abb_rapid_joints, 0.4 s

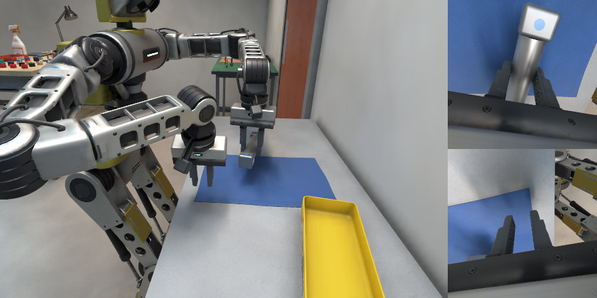R joints 29 73 -35 131 -92 84 -46, 307 -233 898, -3 31 -95, -100 -10 0, 24. L joints 94 -2 -99 80 -85 82 -15, 409 -88 921, 0 0 -100, -99 11 0, 33. Torso joints 396. Base. Camera 440 -784 1241, -14 90 -42, 99 16 2
T_ROB_R: MoveAbsJ [28.5,72.7,-34.7,131.2,-91.7,83.6,-46.2], vmax, fine, tool0;
T_ROB_R: g_MoveTo 24.0;
T_ROB_L: MoveAbsJ [93.9,-2.2,-98.6,79.9,-84.9,82.2,-14.6], vmax, fine, tool0;
T_ROB_L: g_MoveTo 32.5;
Set_torso [396.5];
Set_base [0.0,0.0,0.0];

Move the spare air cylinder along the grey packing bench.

T_ROB_R: MoveAbsJ [28.4,72.8,-34.6,131.2,-91.7,83.5,-46.2], vmax, fine, tool0;
T_ROB_L: MoveAbsJ [89.7,-8.8,-101.3,73.3,-87.0,79.0,-3.1], vmax, fine, tool0;
T_ROB_L: g_MoveTo 22.5;
Set_base [-0.1,0.0,0.0];
